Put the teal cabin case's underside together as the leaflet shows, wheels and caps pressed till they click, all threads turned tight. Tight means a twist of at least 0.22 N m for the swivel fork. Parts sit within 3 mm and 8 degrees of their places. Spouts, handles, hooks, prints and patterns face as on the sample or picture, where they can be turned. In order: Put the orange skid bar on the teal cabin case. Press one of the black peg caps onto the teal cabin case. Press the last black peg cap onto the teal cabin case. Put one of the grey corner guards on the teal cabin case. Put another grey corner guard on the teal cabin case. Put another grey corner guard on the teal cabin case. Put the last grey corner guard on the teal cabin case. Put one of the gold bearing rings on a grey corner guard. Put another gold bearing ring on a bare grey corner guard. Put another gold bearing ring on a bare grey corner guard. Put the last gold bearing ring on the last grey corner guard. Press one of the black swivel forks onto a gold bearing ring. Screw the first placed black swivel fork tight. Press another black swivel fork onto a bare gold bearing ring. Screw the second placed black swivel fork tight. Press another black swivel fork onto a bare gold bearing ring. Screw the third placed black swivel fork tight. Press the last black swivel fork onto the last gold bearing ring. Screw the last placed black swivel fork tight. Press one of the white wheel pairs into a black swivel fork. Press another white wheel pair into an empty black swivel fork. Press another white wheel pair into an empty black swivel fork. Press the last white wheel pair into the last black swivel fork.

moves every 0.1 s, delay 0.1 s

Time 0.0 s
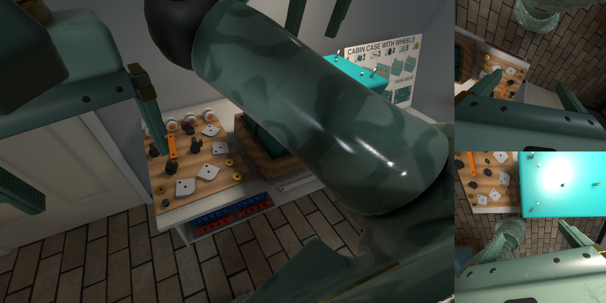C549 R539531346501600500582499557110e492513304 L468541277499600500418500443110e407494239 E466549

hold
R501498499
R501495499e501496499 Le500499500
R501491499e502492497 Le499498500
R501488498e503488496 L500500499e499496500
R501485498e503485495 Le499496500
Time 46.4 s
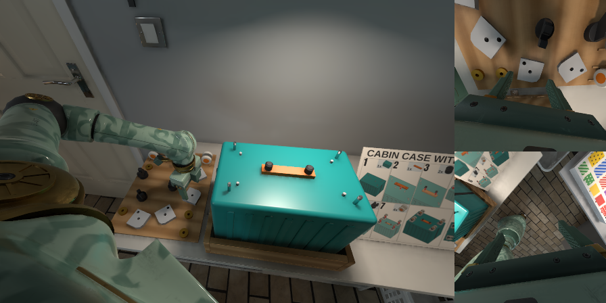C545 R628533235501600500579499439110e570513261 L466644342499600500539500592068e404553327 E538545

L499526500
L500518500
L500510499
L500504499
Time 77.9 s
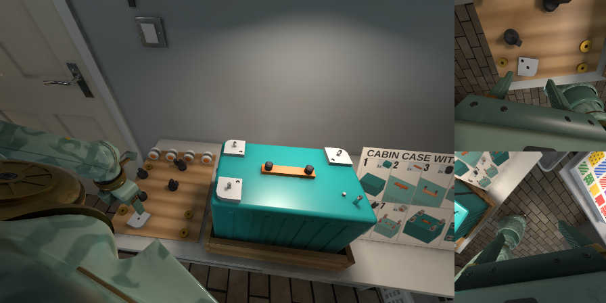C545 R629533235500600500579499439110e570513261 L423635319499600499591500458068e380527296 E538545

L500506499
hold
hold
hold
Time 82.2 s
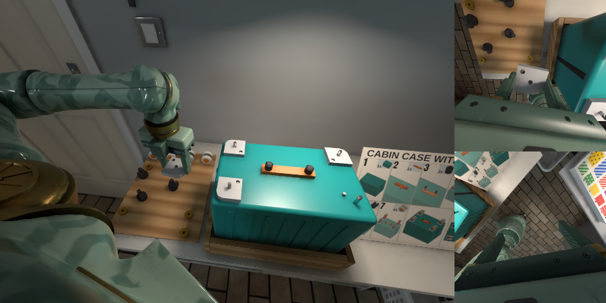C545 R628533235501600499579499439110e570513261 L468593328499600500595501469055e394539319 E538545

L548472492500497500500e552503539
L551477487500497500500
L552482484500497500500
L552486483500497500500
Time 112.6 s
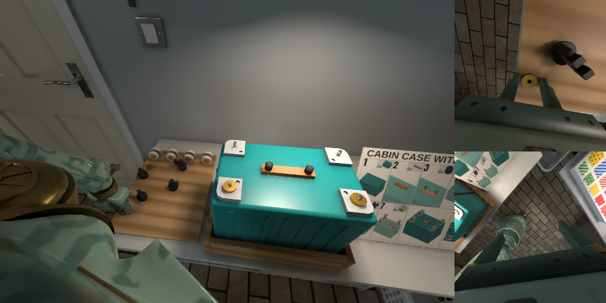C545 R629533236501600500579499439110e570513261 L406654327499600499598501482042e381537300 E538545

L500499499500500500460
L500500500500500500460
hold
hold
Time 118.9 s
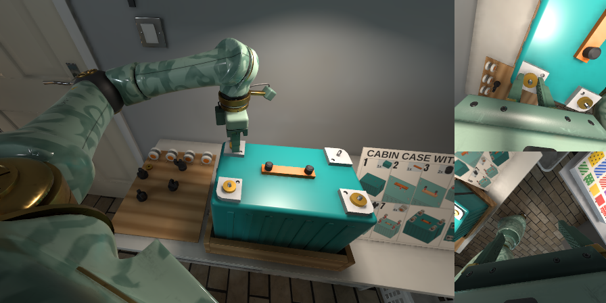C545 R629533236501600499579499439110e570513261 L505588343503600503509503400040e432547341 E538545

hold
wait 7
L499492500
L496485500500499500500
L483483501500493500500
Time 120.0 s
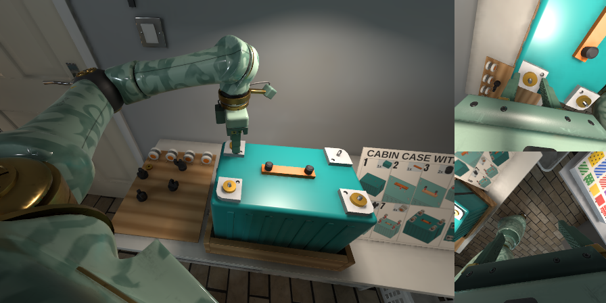C545 R628533236500600499579499439110e570513260 L504585343503600503509502400042e432545341 E538545

L467488503500487500500
L454499505500483499500
L449510508499481499500
L449519512499481500500
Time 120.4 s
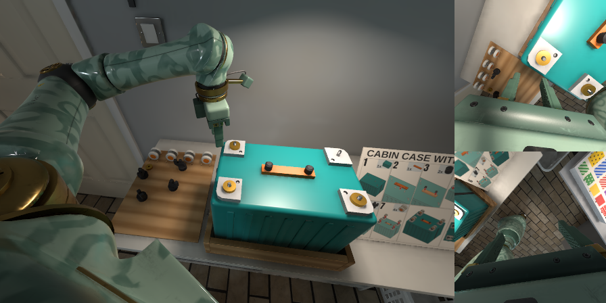C545 R629533236500600500579499439110e570513261 L488584345503600503531502405042e415543335 E538545

L451524516499481500500
L453527519499481500500
L455529521499480500500
L457530522499480501500
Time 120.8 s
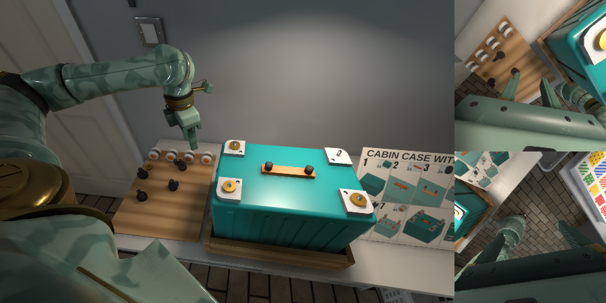C545 R629533236500600500579499439110e570513261 L468596353503600502556500417042e399542324 E538545

L458531522499481501500
L458531522499482501500
L457531521499483501500
L457530520499483501500
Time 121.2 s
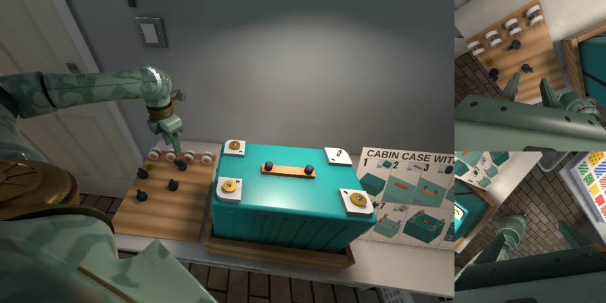C545 R629533236500600500579499439110e570513261 L450609362501600501576500435042e393540318 E538545

L456530519500483501500
L456530520500483501500
L456530520500483501500
L457530520500483501500
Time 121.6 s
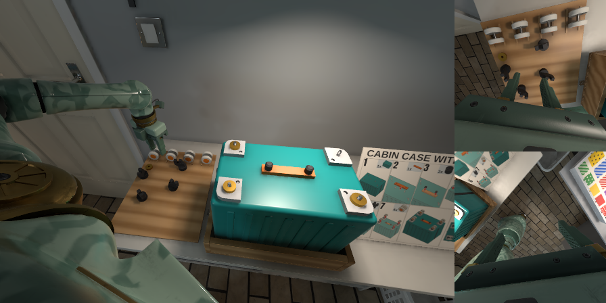C545 R629533236500600500579499439110e570513261 L434620369499600500588500453042e391539316 E538545

L458530520500483501500
L463529518500484500500
L471527515501486500500
L483521509501490500500
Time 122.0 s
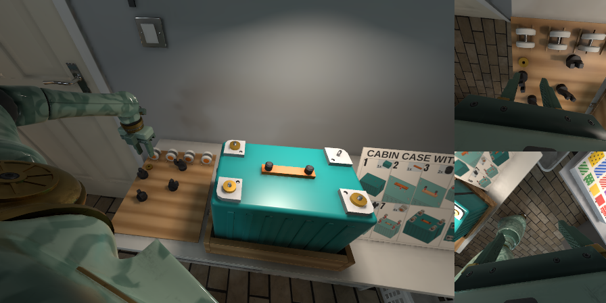C545 R629533236501600500579499439110e570513260 L415634377499600499597501477042e394543318 E538545

L494514504500494500500
L500506501
hold
hold
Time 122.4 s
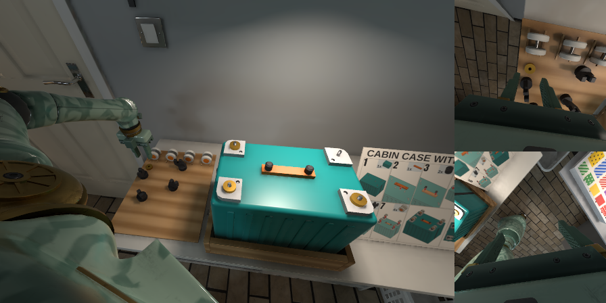C545 R629533236501600500579499439110e570513261 L414638378499600499598501482042e395545320 E538545

hold
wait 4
L501499500
hold
hold
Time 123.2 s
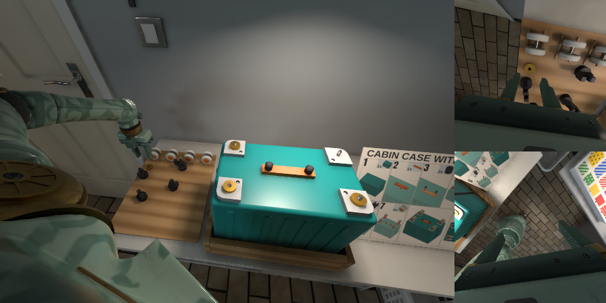C545 R629533236501600499579499439110e570513261 L414637378499600499598501482042e395545320 E538545

hold
L500505499
L500511499
L499520499
L500527500
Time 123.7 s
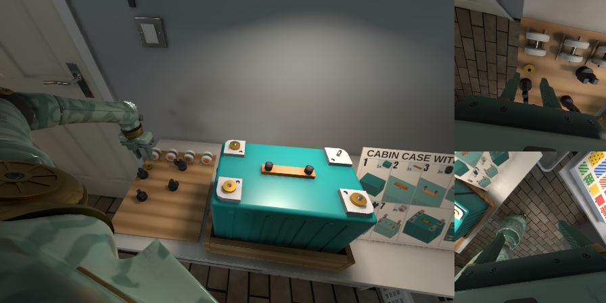C545 R629533236501600500579499439110e570513261 L414641378499600499598501482042e396546320 E538545

L500529500
L500526500
L500518499e508507506
L500510500
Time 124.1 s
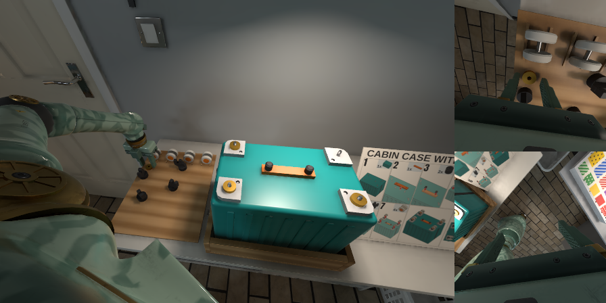C545 R628533235501600500579499439110e570513260 L414653378499600498598501482042e400552324 E538545

L500504500
hold
hold
hold
L500499500501500500460
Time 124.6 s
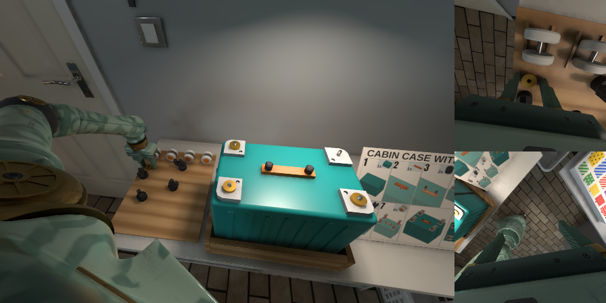C545 R628533235501600500579499439110e570513260 L414654378499600499598501482042e401553324 E538545

L500499500500500500460
L500499500500500500467
hold
hold
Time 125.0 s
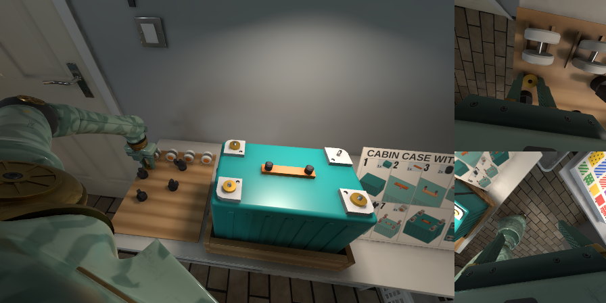C545 R628533235501600499579499439110e570513260 L414654378499600499598501481028e401553324 E538545

hold
L499493499
L501484500500498500500
L508472501500493500500
L517464503500486500500
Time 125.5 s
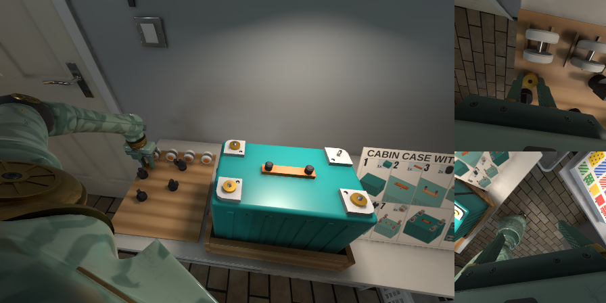C545 R628533235501600499579499439110e570513260 L415650378499600499599501484028e399549323 E538545

L527461503500482500500
L534461504499481500500
L539463503499481500500
L542464502500482500500
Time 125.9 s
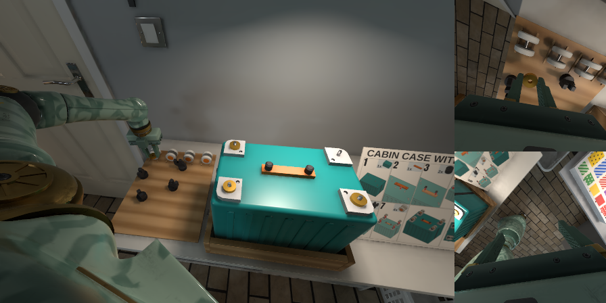C545 R628533235501600499579499439110e570513261 L426634380499600500600501509028e398546322 E538545

L543464499500482500500
L542465496499482500500
L542464493499482500500
L541464491500483500500
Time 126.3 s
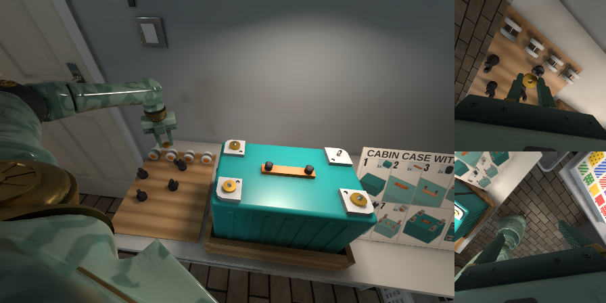C545 R628533235501600499579499439110e570513261 L444619379498600500594502534028e401545325 E538545

L540464488500483500500
L541465486499483500500
L541466484499483500500
L541467483500483500500e517492512
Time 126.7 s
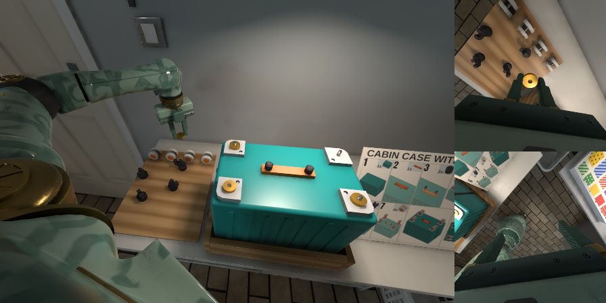C545 R628533235501600499579499439110e570513261 L461604375498600500583502556028e407544330 E538545

L542468482500483499500
L543471482499483499500
L545474482499483500500
L546476482500483500500
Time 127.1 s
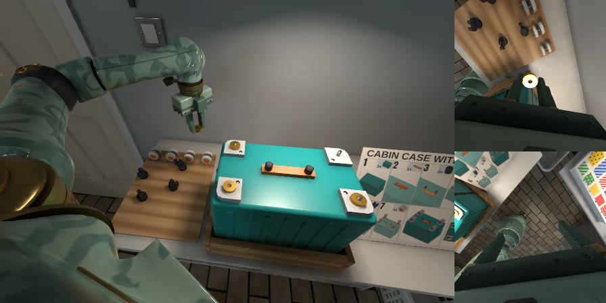C545 R629533236501600499579499439110e570514261 L479592368499600500567501574028e417541336 E538545

L548478482500483500500
L549480482500483500500
L549483482500484500500
L550485482500484499500
